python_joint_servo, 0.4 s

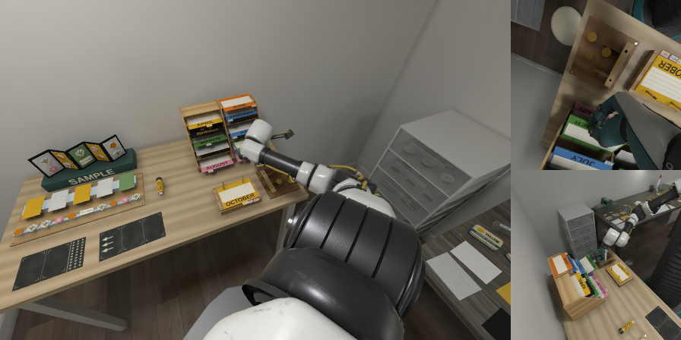R joints -4 51 93 28 -69 -127, 415 -623 111, 63 -66 -40, -28 29 -92, 0, tips 15 40 124, 24 52 125, 7 53 125, -10 40 63, -21 39 56. Torso joints 459. Base. Head -55 48. Camera 36 -71 710, 39 -54 -74, -82 -58 0
arm.servo_j([-0.063, 0.898, 1.616, 0.491, -1.209, -2.217])
arm.gripper.move(0.000)
arm.move_thumb(0.015, 0.040, 0.124)
arm.move_index(0.024, 0.052, 0.125)
arm.move_middle(0.007, 0.053, 0.125)
arm.move_ring(-0.010, 0.040, 0.063)
arm.move_little(-0.021, 0.039, 0.056)
torso.move(0.459)
base.move(0.000, 0.000, 0.000)
head.move(-0.956, 0.836)

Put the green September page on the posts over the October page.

arm.servo_j([-0.140, 0.731, 1.904, 0.218, -1.405, -2.059])
arm.move_thumb(0.017, 0.052, 0.119)
arm.move_index(0.022, 0.046, 0.123)
arm.move_middle(0.006, 0.046, 0.123)
arm.move_ring(-0.010, 0.040, 0.059)
arm.move_little(-0.021, 0.040, 0.053)
